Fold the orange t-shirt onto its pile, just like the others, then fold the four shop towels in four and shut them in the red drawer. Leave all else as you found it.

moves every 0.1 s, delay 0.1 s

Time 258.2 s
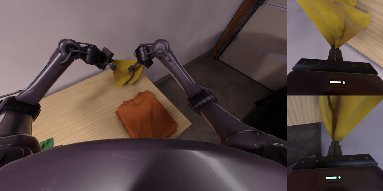C559 R500605380500571571429450550002e563591294 L448604380511570571437560451002e391577278 E500558

R503476498e498478502 L499476499e502479503
R503475498e497477502 L499474499e502478504
R503477499e498478502 L499477499e502480503
R503480499e500479501 L499480499e502481502
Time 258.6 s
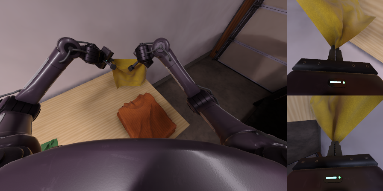C559 R500603380500571571429450550002e562591294 L448603380511570571437560451002e391577279 E500558

R503480499e501478501 L499480499e502481502
R503481499e502477502 L499481499e502481501
R503480499e502477502 L499481499e502480501
R504478499e500477501 L499479499e502479502
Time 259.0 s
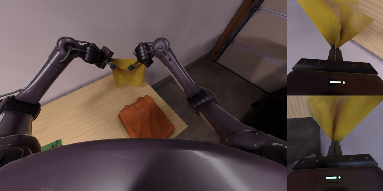C559 R500603380500571571429450550002e562591294 L448603380511570571437560451002e391577279 E500558

R503479499e501477502 L499479499e502479502
R503480499e501477502 L499479499e502480502
R504480499e501478502 L499480499e502481502
R503480499e501478501 L499480499e502481502
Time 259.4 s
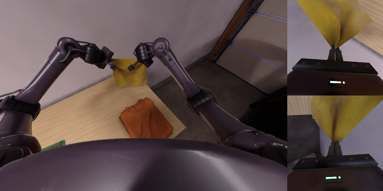C559 R500603380500571571429450550002e562591294 L448603380511570571437560451002e391577279 E500558

R503481498e502477501 L499481499e502481501
R503484498e505476502 L499484499e501481500
R504489499e505481502 L499490499e501486500
L499496499
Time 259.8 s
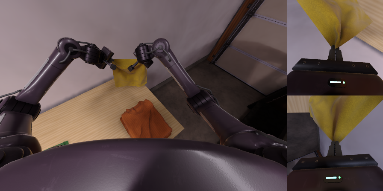C559 R500604380500571571429450550002e562591294 L448604380511570571437560451002e391577278 E500558

R503500499
hold
hold
hold
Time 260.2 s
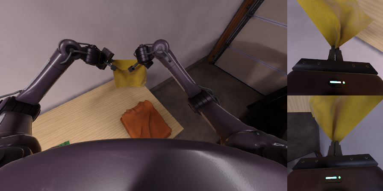C559 R500605380500571571429450550002e563591294 L448605380511570571437560451002e390577278 E500558

hold
hold
hold
hold
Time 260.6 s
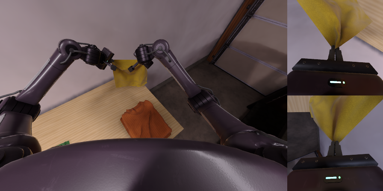C559 R500605380500571571429450550002e563591294 L449604380511570571437560451002e391577278 E500558

hold
hold
hold
hold
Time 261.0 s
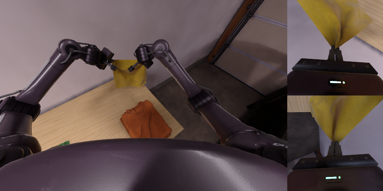C559 R500605380500571571429450550002e563591294 L449604380511570571437560451002e391577278 E500558

hold
hold
hold
hold
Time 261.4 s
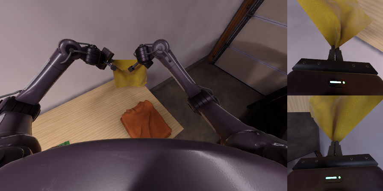C559 R500605380500571571429450550002e563591294 L449604380511570571437560451002e391577278 E500558

hold
hold
hold
B498502501
B495507504
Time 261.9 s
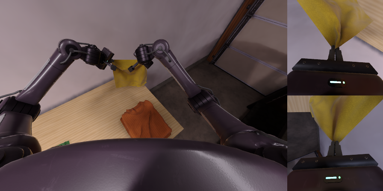C559 R500605380500571571429450550002e563591294 L449604380511570571437560451002e391577278 E500558

B491513508
B488518512
B484524515
B480529518
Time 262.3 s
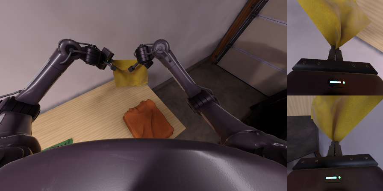C559 R500605380499571571429450550002e562591293 L448604379510570571436559451002e389577277 E500558

B476533521
B474537524
B471541526
B468545528
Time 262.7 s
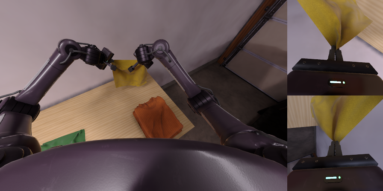C559 R500605380500571571429450550002e562591293 L448604379511570571437560451002e390577277 E500558

B465548531
B463551533
B461553534
B460555535
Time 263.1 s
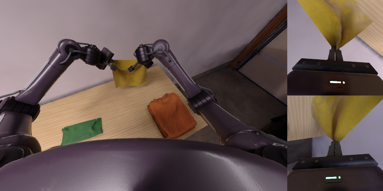C559 R500605380500571571429450550002e563591293 L448604379511570571437560451002e390577277 E500558

B459557537
B458558538
B457558538
B458558537
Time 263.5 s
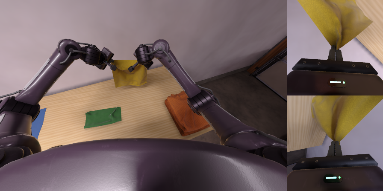C559 R500605380500571571429450550002e563591293 L448604379511570571437560451002e390577277 E500558

B458557537
B459557536
B460555535
B461553534
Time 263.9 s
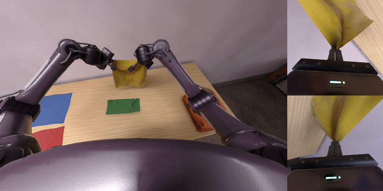C559 R501605380500571571429450550002e563591294 L449604380511570571437560451002e391577278 E500558

B463551533
B466548531
B468544529
B471541526
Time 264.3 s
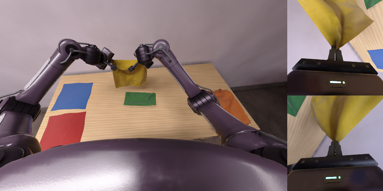C558 R501605380500571571429450550002e564591294 L449604380511570571437560451002e391577278 E500558

B474537523
B477532520
B480528518
B484523515
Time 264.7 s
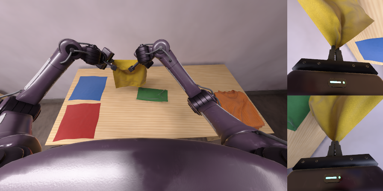C558 R501605380500571571429450550002e564591294 L449604380511570571437560451002e392577279 E500558

B488518511
B491513508
B495507505
hold
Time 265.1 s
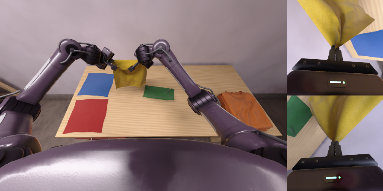C558 R501605380500571571429450550002e564591295 L449604380511570571437560451002e392577279 E500558

hold
R502499499500500500500 L502499499500500500500
hold
hold
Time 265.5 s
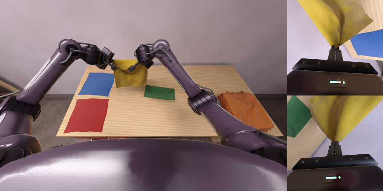C559 R501605380500571571429450550002e563591294 L449604380511570571437560451002e391577278 E500558

hold
hold
hold
hold
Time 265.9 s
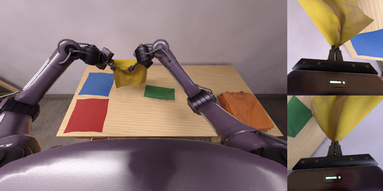C558 R500605380500571571429450549002e563591294 L449604380511570571437560451002e391577278 E500558

hold
hold
R502499498
hold
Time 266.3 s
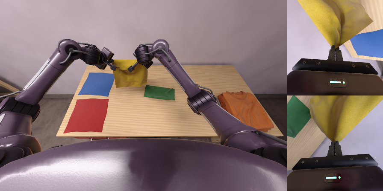C559 R500605380500571571429450549002e563591294 L449604380511570571437560451002e390577278 E500558

hold
hold
hold
hold
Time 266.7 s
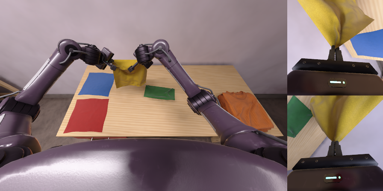C559 R500605380500571571429450549002e563591294 L449604380511570571437560451002e390577278 E500558

hold
hold
hold
hold
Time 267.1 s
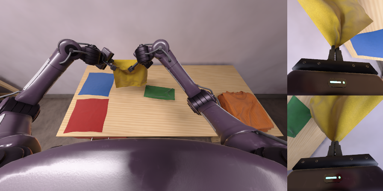C559 R500605380500571571429450549002e563591294 L449604380511570571437560451002e390577278 E500558

hold
hold
hold
hold
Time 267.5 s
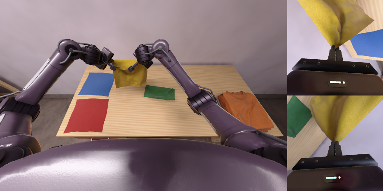C559 R500605380500571571429450549002e563591294 L449604380511570571437560451002e390577278 E500558

hold
R502500497 L500500497
R503506489499501500500 L501507489499500501500
R504513480 L502513480
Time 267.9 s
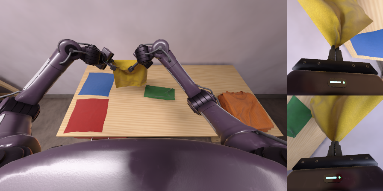C559 R500605380500571571429450549002e563591294 L449605379511570571437560451002e390577278 E500558

R504516475498500500500 L502516476498499500500
R505517474498500500500 L501517475498499500500
R505517475498501500500 L502518476498500501500
R505517477498501500500 L501518477498500501500
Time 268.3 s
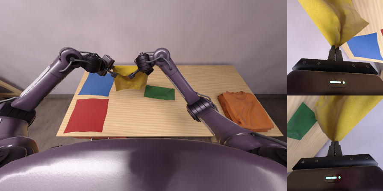C558 R501612371499572569429451551002e564599288 L449611371511571569437559450002e387579272 E500558

R504517477498501500500 L501518477498500501500
R504518477498500499500 L501519477498500501500
R504520479498500499500 L501521479498499500500
R503522481498501500500 L500523480498499500500
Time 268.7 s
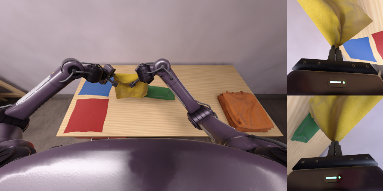C558 R502619362500574567430452552002e565605281 L450618362511573567436557449002e384579266 E500558

R503523482498501500500 L499523481498500501500
R503523482498500500500 L499523482497500501500
R502521480498500500500 L499522480
R502520478497500500500 L500520477498500501500
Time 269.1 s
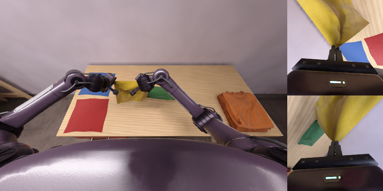C558 R502629353500576565430454554002e572606279 L450629353511576564436555446002e381580261 E500558

R503518477497500499500 L499518475497500501500
R502517476497500499500 L499517476497500500500
R502517476497501500500 L499518475497500500500
R503518476497501500500 L500518475497500501500
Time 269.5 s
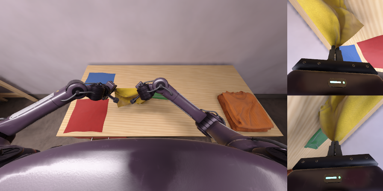C558 R502638344499579562429456555002e575608274 L450637344512578562436553445002e378579255 E500558

R503518476497500499500 L500518476497500501500
R503518476497500499500 L500518476497500501500
R503518476497501500500 L499518475497500501500
R502518476497501500500 L499517475497500500500
